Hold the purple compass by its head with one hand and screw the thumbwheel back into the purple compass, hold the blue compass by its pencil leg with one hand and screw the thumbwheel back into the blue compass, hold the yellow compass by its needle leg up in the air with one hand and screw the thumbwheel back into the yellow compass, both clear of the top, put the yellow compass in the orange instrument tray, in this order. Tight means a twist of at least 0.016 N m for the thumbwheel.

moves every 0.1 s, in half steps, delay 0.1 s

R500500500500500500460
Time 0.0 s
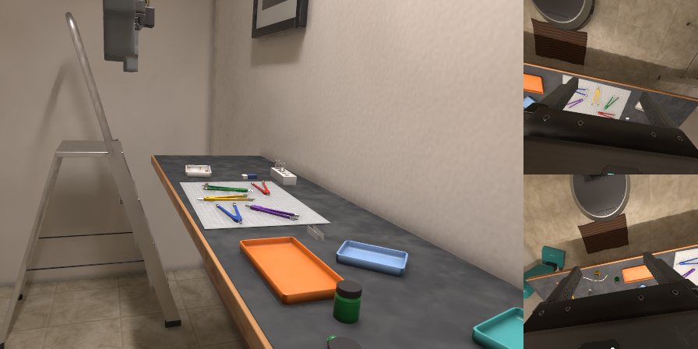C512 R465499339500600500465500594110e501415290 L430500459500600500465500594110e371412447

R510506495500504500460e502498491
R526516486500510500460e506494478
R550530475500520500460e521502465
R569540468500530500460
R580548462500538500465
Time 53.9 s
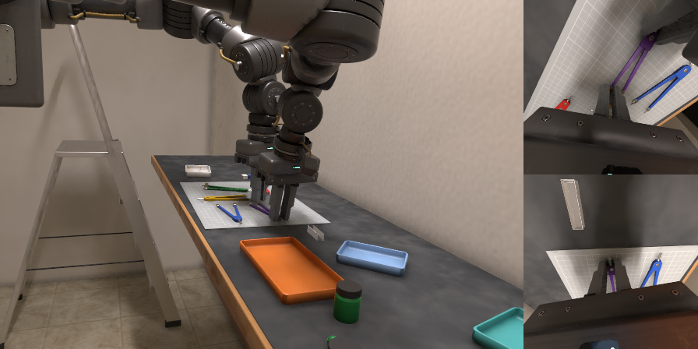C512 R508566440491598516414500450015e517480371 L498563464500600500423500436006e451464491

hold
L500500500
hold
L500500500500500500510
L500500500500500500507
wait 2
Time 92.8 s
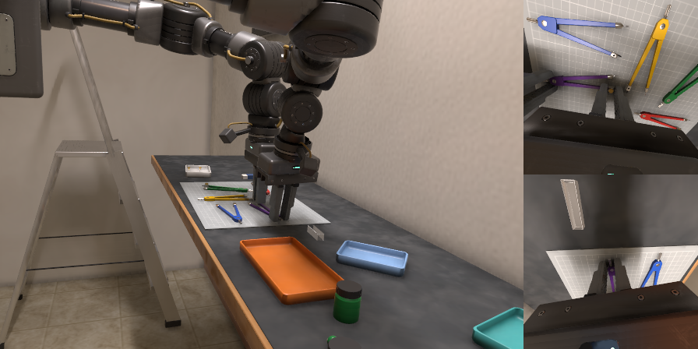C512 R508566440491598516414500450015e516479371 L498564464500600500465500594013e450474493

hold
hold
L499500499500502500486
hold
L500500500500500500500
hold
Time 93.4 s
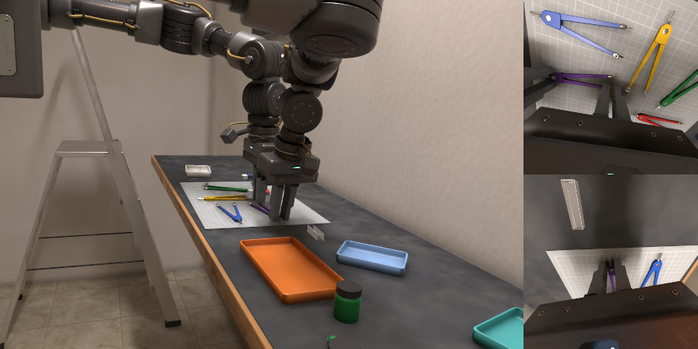C512 R508566440491598516414500450015e516479371 L498564464500600500462500593007e450474493

L500500500500526500500
L499500501500574500500
L499500501500612500500e504472496
L499500501500626500500
L500498500500628500500
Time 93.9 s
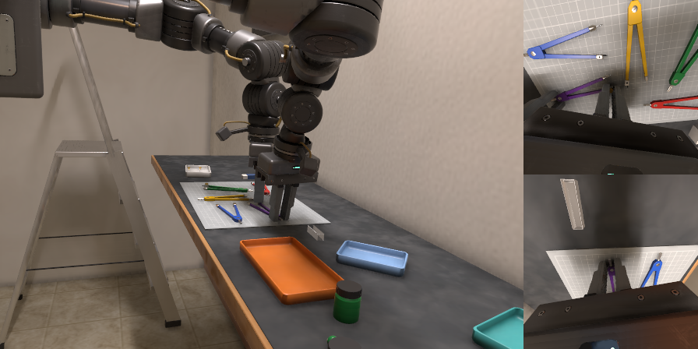C512 R508566440491598516414500450015e516479371 L498564464500600500515500599006e450471493

L501498501500630500500e504466487
L501500501500628500500
L500500503501628499500e503486497
L500500500501628499500e501496499
L501500501500628500500e500502497
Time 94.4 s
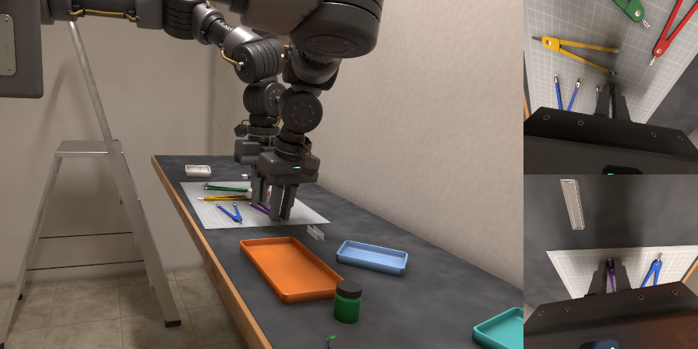C512 R508566440491598516414500450015e516479371 L498564464500600500596500529006e451464490

L500498500500628500500e499502499
L500498500500630500500e501502501
L500500500500630500500e501500499
L500500500500630500500e500500497
L501500499500628500500e501502499
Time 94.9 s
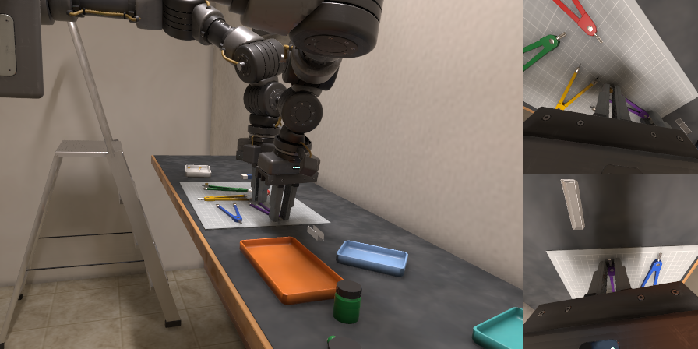C512 R508566440491598516414500450015e516479371 L499564464499600500568500427006e451465490

L501500499499630499500e499502501
L500500497499630499500e502500504
L500500500499630499500e499496501
L499502499500628500500e503498497
L499498499500630500500e500502500
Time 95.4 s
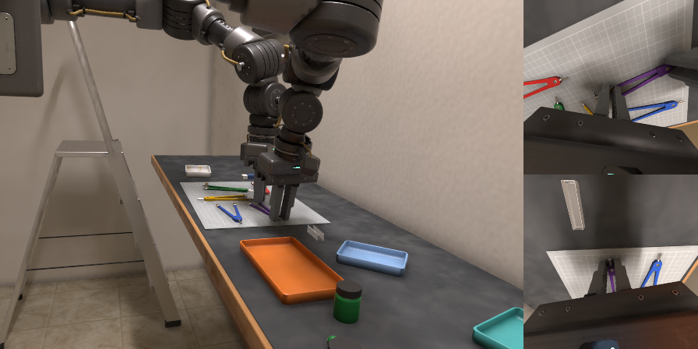C512 R508566440491598516414500450015e516479371 L499564464500600500464500407006e451465490

L500500497500602500500
L501498499500554500500
L500500500500518500500
hold
hold
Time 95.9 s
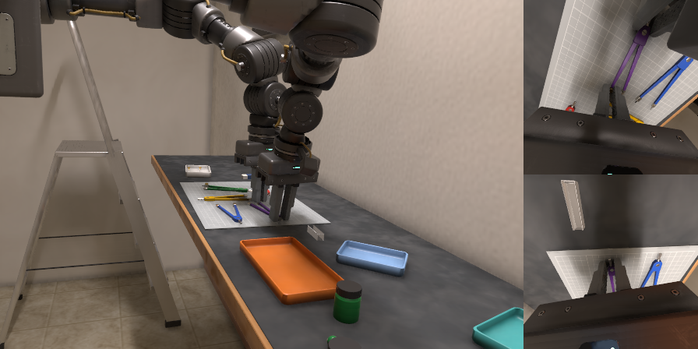C512 R508566439491598516414500450014e516479371 L499564464500600500419500442006e451464489

L500500500499498499510
L500500500499498499507
L500500500500500500500
L500500500
L500500500500492500500
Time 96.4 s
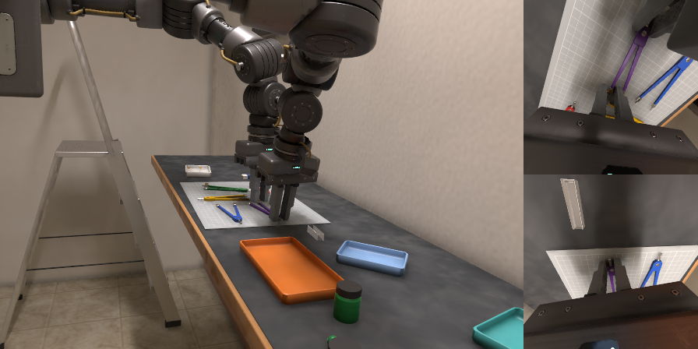C512 R508566440491598516414500450014e516479371 L499564464500600500419500442013e451464490

L500500500500450500500
L499500501500404500500
L500500503500378500500
L500500503500372500500
L500500500500372500500
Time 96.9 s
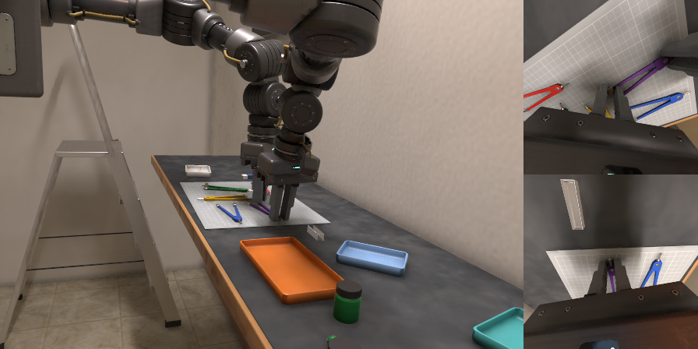C512 R508566440491598516414500450015e516479371 L499564464500600500471500404013e450468492

L499500501500372500500e496518507
L497500500500372500500e500504503
L497498500500370500500e501496501
L499498499500370500500e500498500
L500500500500372500500e503498497
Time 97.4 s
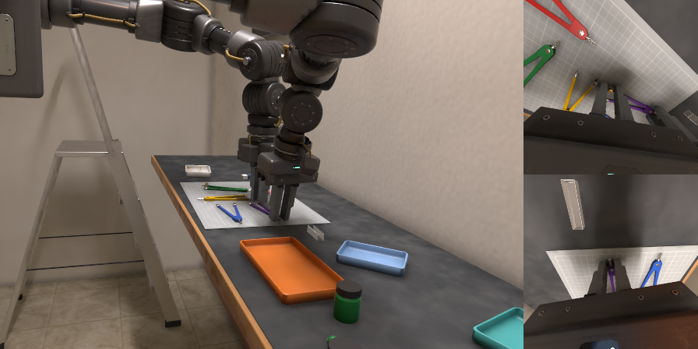C512 R508566440491598516414500450015e516479371 L498564464500600500574500432013e450472493

L500500500499372501500e501504499
L499500499499372501500e501500499
L499500499500370500500e501498499
L500500500500370500500e500496500
L500498500500370500500e499504501
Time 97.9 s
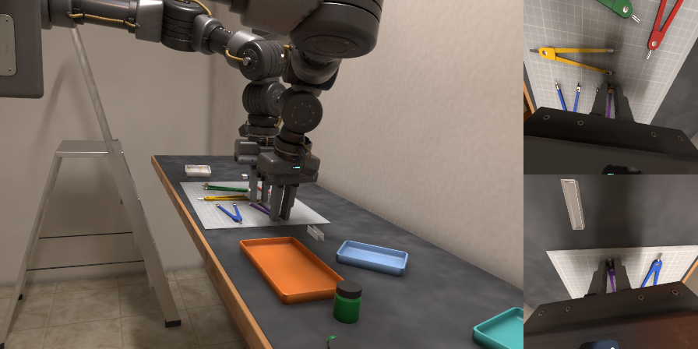C512 R508566440491598516414500450014e516479371 L498564464500600500593500536013e450472493

L500498500500370500500e500504500
L500500500500372500500e503500497
L500500500500372500500e503500497
L500500500500370500500e497502500
L499500499499378501500
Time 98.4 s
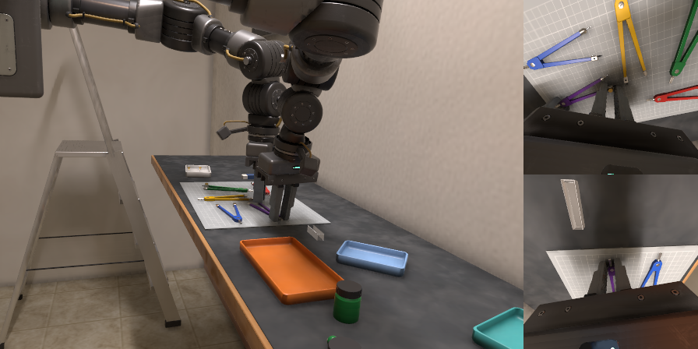C512 R508566440491598516414500450014e516479371 L499564464500600500508500600013e450472493

L499500501500420500500
L499500501500468500500
L500500500500494500500
hold
hold
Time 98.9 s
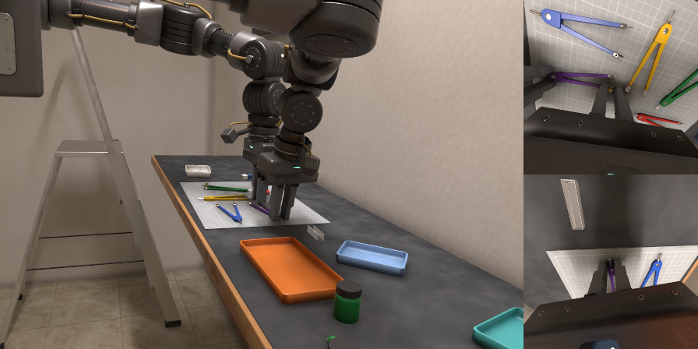C512 R508566440491598516414500450014e516479371 L498564464500600500462500592013e450474493

L500500500500500500486
hold
hold
hold
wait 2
L500500500500528500500
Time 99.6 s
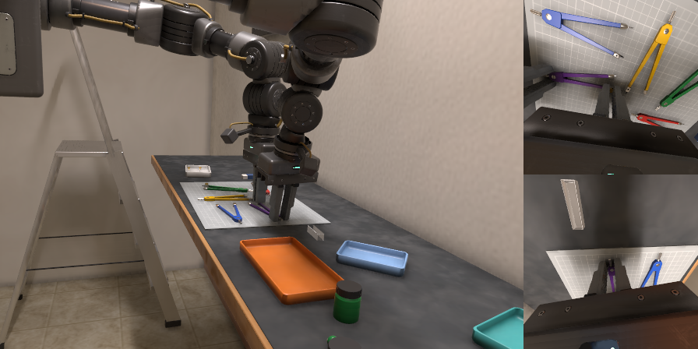C512 R508566440491598516414500450014e516479371 L498564464500600500462500592006e450475493

L500500500500576500500e500476497
L500498500500612500500
L499498501500626500500
L500498500500628500500
L499500501500628500500e504468490
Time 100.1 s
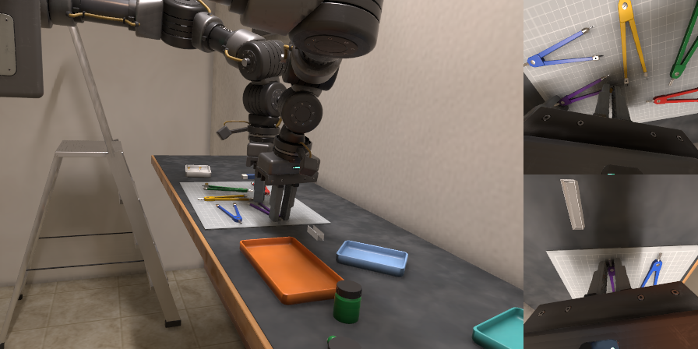C512 R508566440491598516414500450014e516479371 L498564464500600500527500596006e450470492

L500500503500630500500
L501500501500628500500e503488494
L501498501501630499500e501500501
L500498500501630499500e499502501
L501500501500630500500e501496496
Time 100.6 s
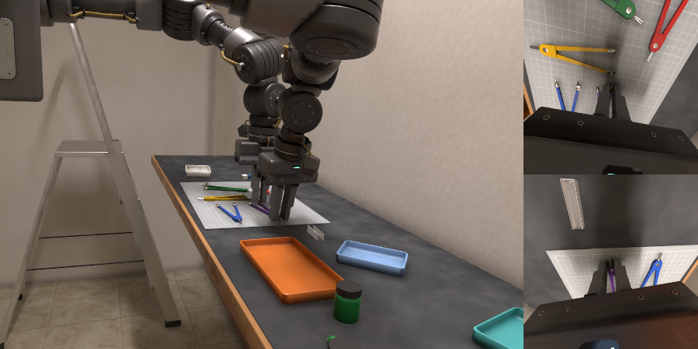C512 R508566440491598516414500450015e517479371 L499564464500600500598500519006e451465490

L500502500500628500500e498500496
L501498499500630500500e501500499
L501498499500628500500e501498501
Re500500500 L501500499499628499500e500498503
L501500499499630499500e499498501
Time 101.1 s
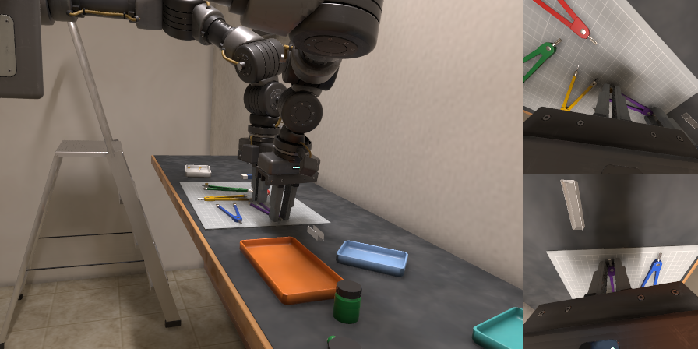C512 R508566440491598516413500450014e517479371 L499564464499600500560501420006e451465490

L500498500500630500500e501496499
L497502497500630500500e503500500
L500500497500630500500e500502500
L500500497499630499500e499502501
L500500497497604500500
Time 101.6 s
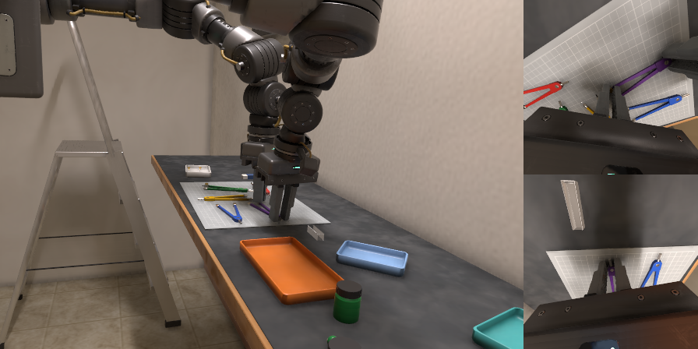C512 R508566439491598516414500450014e516479371 L499564464500600501454500411006e451464490

L500498497500554500500
L500502497500518500500
hold
hold
L500500497500498500510
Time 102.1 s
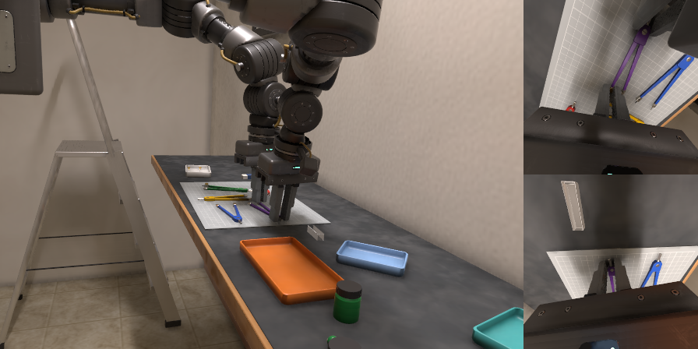C512 R508566439491598516414500450014e516478371 L499564464500600500418500442006e451463489

L500500497500498500507
hold
hold
L499498501499490499500
L499498501500450500500
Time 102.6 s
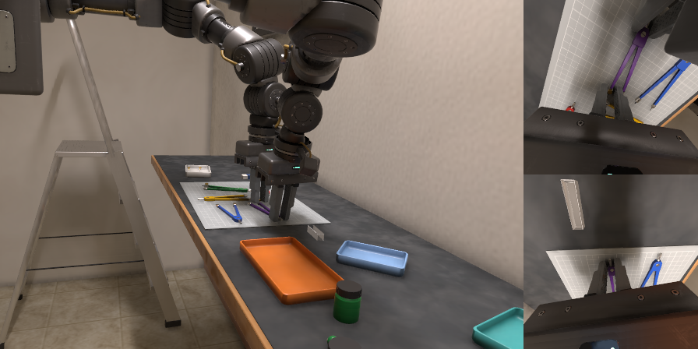C512 R508566440491598516414500450014e516478371 L499564463500600500419500442013e451464489

L500500503500404500500
L500500503500378500500
L500500503500370500500
L499500501500370500500
L499500501500372500500e499524507
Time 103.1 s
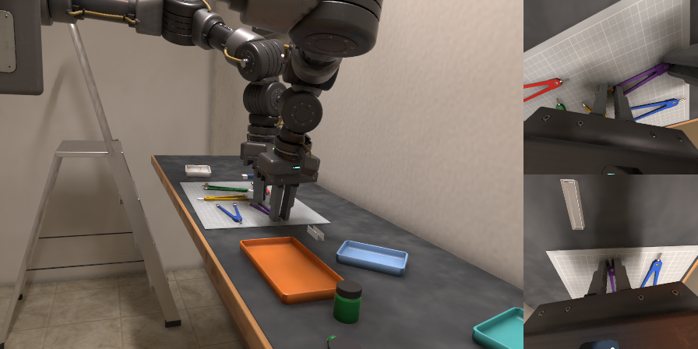C512 R508566440491598516414500450014e516478371 L499564464500600500482500402013e450469492

L499500501500372500500e499506504
L500500500500372500500e499502501
L500498500500370500500e499502501
L499500499500370500500e501500499
L497500500500370500500e504498498
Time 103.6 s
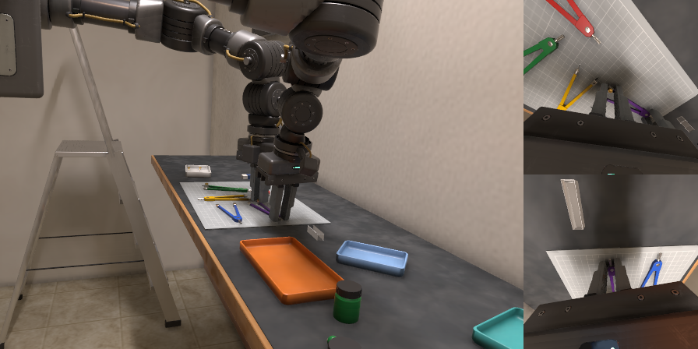C512 R508566440491598516414500450014e516479371 L499564464500600500580500441013e450472493

L499500499500372500500e503496497
L499500499499370501500e501502499
L499500499499372501500e501502499
L500500500500372500500e501502499
L500500500500370500500e500496500
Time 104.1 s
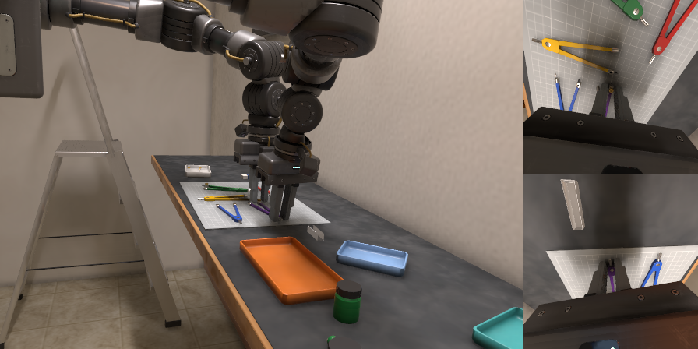C512 R508566440491598516414500450014e516479371 L498564464500600500588500547013e450472493

L500500500500370500500e500502500
L500498500500372500500e499506501
L500500500500370500500
L500500500500378500500e499518501
L499502501500420500500
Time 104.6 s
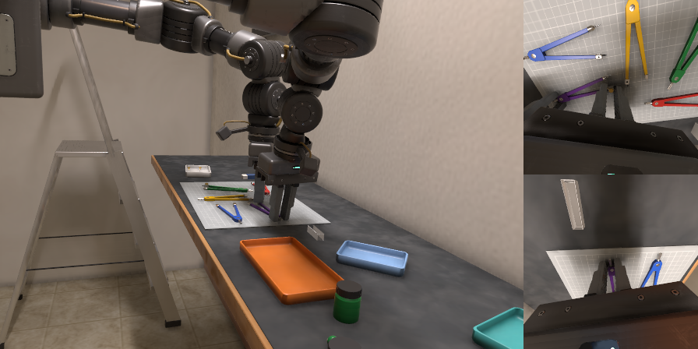C512 R508566440491598516414500450014e516479371 L499564464500600500496500600013e450474493

hold
hold
hold
L499498499500500500486
hold
L500500500
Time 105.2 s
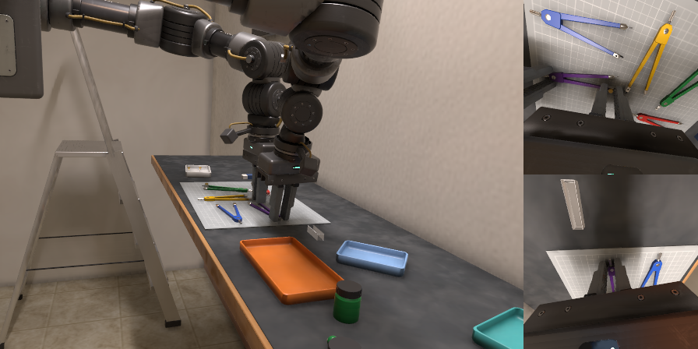C512 R508566440491598516414500450014e516479371 L498564464500600500462500592013e450475493

hold
hold
hold
L500500500500508500500
L500500500500550500500
L499500501500596500500
